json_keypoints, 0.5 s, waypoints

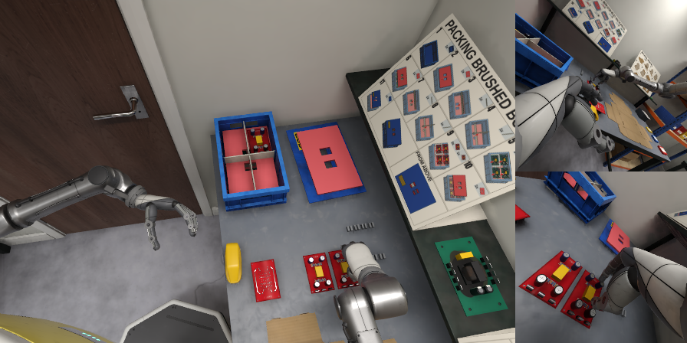R 446 -501 853, 8 -10 -99, 91 41 3, 20, tips 14 25 134, 16 77 136, 6 47 80, -11 43 71. L 370 -24 953, -78 -59 -21, -60 80 0, 81, tips 11 -2 134, 24 -100 135, 6 -99 135, -11 -100 132. Base. Camera 187 -297 1766, 47 12 -88, 25 -97 0
{"right": {"points": [436.9, -488.8, 971.8, 428.0, -509.5, 852.2, 464.7, -492.7, 853.4], "thumb": [14.4, 25.4, 134.1], "index": [16.4, 76.9, 135.7], "middle": [6.4, 47.1, 79.9], "ring": [-10.7, 43.5, 71.0]}, "left": {"points": [463.7, 46.7, 977.4, 339.5, 16.5, 952.8, 400.3, -64.3, 952.8], "thumb": [10.7, -2.5, 133.9], "index": [24.5, -99.9, 135.5], "middle": [6.1, -99.4, 135.1], "ring": [-11.1, -100.5, 131.5]}, "base": [0.0, 0.0, 0.000]}

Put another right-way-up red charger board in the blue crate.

{"right": {"points": [437.1, -486.7, 949.2, 427.8, -507.2, 829.6, 464.8, -490.7, 830.7], "thumb": [14.3, 25.8, 134.1], "index": [16.3, 75.2, 135.7], "middle": [6.4, 46.6, 79.6], "ring": [-10.7, 43.4, 70.4]}, "left": {"points": [463.7, 46.9, 977.3, 339.4, 16.7, 952.7, 400.4, -64.3, 952.8], "thumb": [11.2, -2.4, 133.9], "middle": [6.1, -99.3, 135.1], "ring": [-11.1, -100.3, 131.5]}, "base": [-0.1, -0.1, 0.000]}
